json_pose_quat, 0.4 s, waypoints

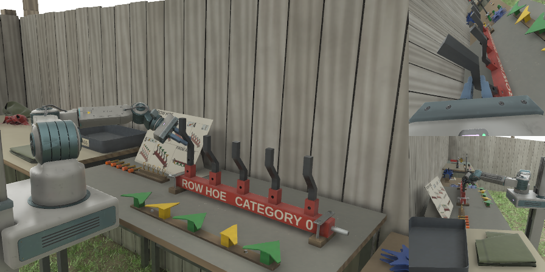R 604 18 223, 34 -84 -42, -77 0 -63, 15. Base. Camera -414 -930 552, 75 63 -22, 65 -76 2
{"arm": {"position": [0.604, 0.018, 0.223], "rotation": [0.108, 0.471, -0.700, 0.525], "gripper": 0.015}, "base": [0.000, 0.000, 0.000]}

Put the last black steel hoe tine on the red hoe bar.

{"arm": {"position": [0.603, 0.018, 0.210], "gripper": 0.000}}
